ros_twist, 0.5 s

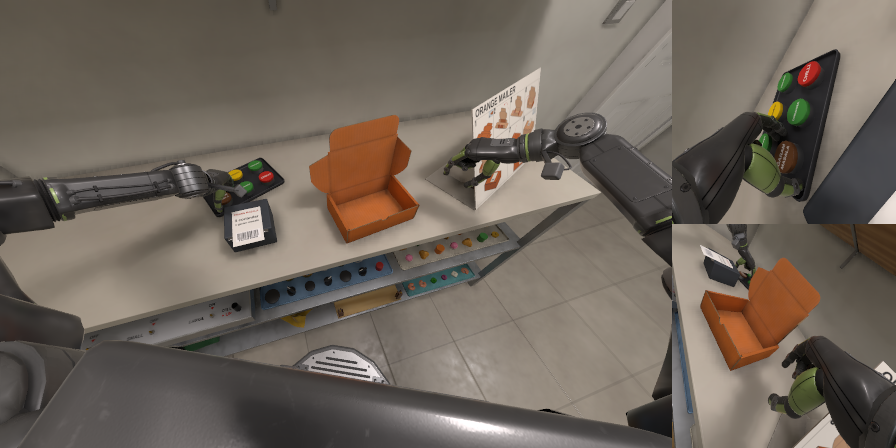R 587 -246 1007, 12 23 -97, 39 89 25, 29, tips 15 16 124, 15 77 125, 6 43 74, -10 41 66, -22 39 59. L 529 430 887, 5 26 -96, -99 -11 -8, 70, tips 15 -4 124, 23 -89 125, 6 -89 125, -10 -40 66, -21 -39 60. Base. Head 8 54. Camera 97 11 1411, 59 8 -81, 14 -99 0

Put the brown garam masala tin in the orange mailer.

right_twist: {linear: {x: 0.000, y: 0.000, z: 0.000}, angular: {x: 0.00, y: 0.00, z: 0.00}}
right_gripper: {position: 0.029}
right_thumb: {thumb_x: 0.000, thumb_y: 0.000, thumb_z: 0.000}
right_index: {index_x: 0.000, index_y: 0.000, index_z: 0.000}
right_middle: {middle_x: 0.000, middle_y: 0.000, middle_z: 0.000}
right_ring: {ring_x: 0.000, ring_y: 0.000, ring_z: 0.000}
right_little: {little_x: 0.000, little_y: 0.000, little_z: 0.000}
left_twist: {linear: {x: 0.000, y: 0.000, z: -0.001}, angular: {x: 0.00, y: 0.00, z: 0.00}}
left_gripper: {position: 0.044}
left_thumb: {thumb_x: 0.000, thumb_y: -0.029, thumb_z: -0.001}
left_index: {index_x: 0.000, index_y: 0.031, index_z: 0.000}
left_middle: {middle_x: 0.000, middle_y: 0.028, middle_z: 0.000}
left_ring: {ring_x: 0.000, ring_y: 0.000, ring_z: 0.000}
left_little: {little_x: 0.000, little_y: 0.000, little_z: 0.000}
cmd_vel: {linear: {x: 0.000, y: 0.000}, angular: {z: 0.000}}
head: {pan: 0.00, tilt: 0.00}
